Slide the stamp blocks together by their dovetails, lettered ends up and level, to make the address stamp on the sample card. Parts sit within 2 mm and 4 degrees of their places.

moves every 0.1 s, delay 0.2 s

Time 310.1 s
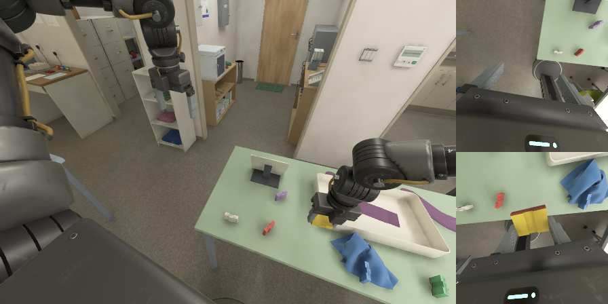C543 R577642312501600503597500477061e613534281 L460574372500600500589500455110e412499329 E526543

B504503529
B504503525
B502503518
R501500499 L501500500 B501503512
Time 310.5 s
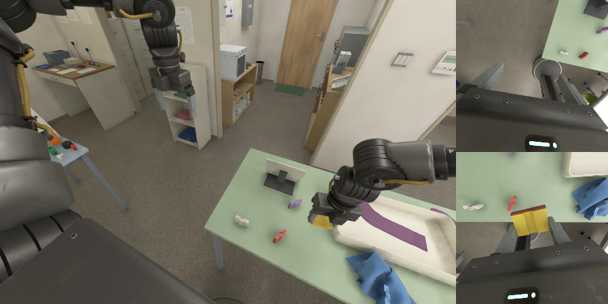C543 R577642312501600503597500477061e613534279 L460574372500600500589500455110e413499329 E526543

hold
L502499499
hold
hold
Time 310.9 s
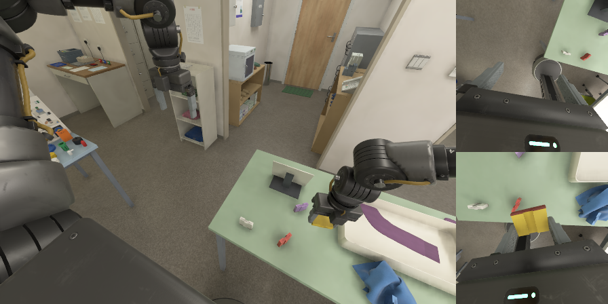C543 R577642312501600503597500477061e614534278 L460574372500600500589500455110e414499330 E526543

hold
hold
hold
hold
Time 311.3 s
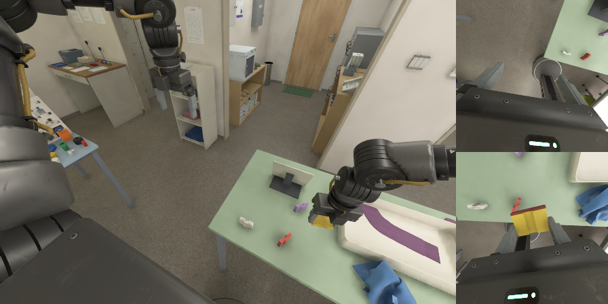C543 R577642312501600503597500477061e614534278 L460574372500600500589500455110e414499330 E526543

hold
B500500500 E495502
E474509
E442519
